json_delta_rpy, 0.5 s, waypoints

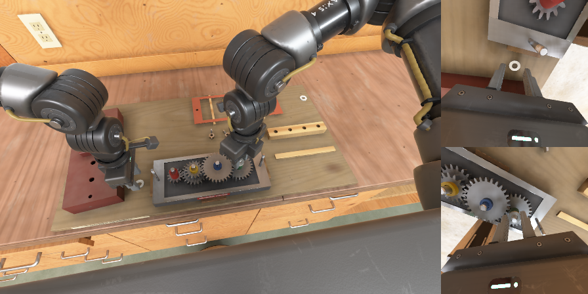R 373 -104 100, 0 0 -100, 61 -79 0, 25. L 384 185 54, 0 0 -100, -100 -1 0, 38. Base. Head -9 57. Camera 119 -11 568, 54 -9 -84, -16 -99 0

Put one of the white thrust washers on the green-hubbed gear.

{"right": {"position": {"x": 0.1, "y": 0.1, "z": 0.0}, "grip": 0.00}, "left": {"position": {"x": -1.3, "y": 0.5, "z": -22.8}}}
